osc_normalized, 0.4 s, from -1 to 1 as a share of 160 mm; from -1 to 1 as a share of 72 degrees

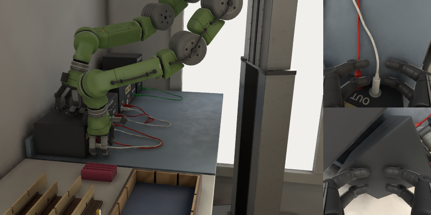R 620 139 113, 29 19 -94, -56 83 0, 25, tips 18 -21 129, 18 20 128, -18 23 131, -18 -23 131. L 501 214 12, -9 -29 -95, 22 93 -30, 27, tips 18 21 131, 18 -21 130, -18 -20 130, -18 21 131. Base. Camera 471 1406 546, -13 -94 -31, -99 13 1

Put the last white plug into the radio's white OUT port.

[-0.001, -0.005, 0.032, 0.000, 0.000, 0.000, 0.34, 0.003, -0.012, 0.005, 0.000, 0.015, 0.006, 0.000, 0.000, 0.000, 0.000, 0.000, 0.000, -0.009, 0.017, 0.056, 0.000, 0.000, 0.000, 0.57, 0.000, 0.000, 0.000, 0.000, 0.009, 0.000, 0.000, -0.007, -0.001, 0.000, -0.007, -0.001, 0.000, 0.000, 0.000]
